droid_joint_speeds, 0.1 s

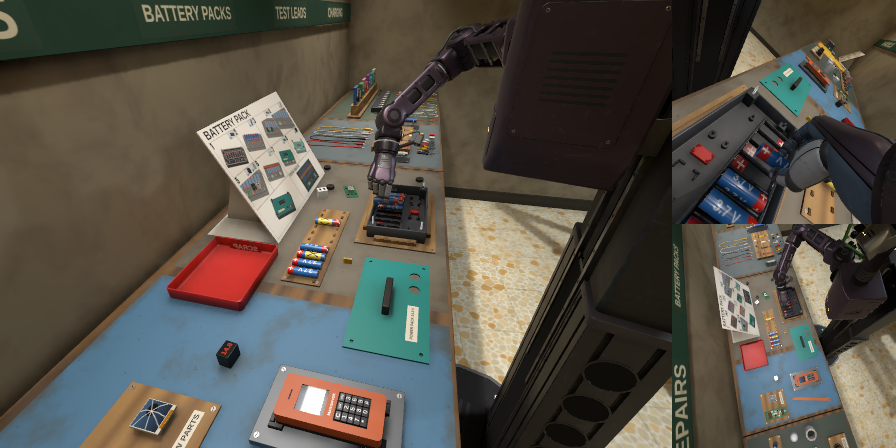R joints 84 61 -122 114 107 -38 -70, 335 -169 861, 2 -6 -100, -24 97 -6, 5, tips 13 27 104, 15 52 105, 5 37 53, -8 34 48, -18 34 44. Torso joints 715. Base. Camera 98 540 1266, 40 -74 -54, -88 -47 -1

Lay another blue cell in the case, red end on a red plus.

[-0.13, 0.04, 0.00, -0.07, 0.01, 0.06, -0.15, 1.00, 0.000, 0.000, 0.000, 0.000, 0.000, 0.000, 0.000, 0.000, 0.000, 0.000, 0.000, 0.000, 0.000, 0.000, 0.000, 0.000, 0.000, 0.000, 0.00]
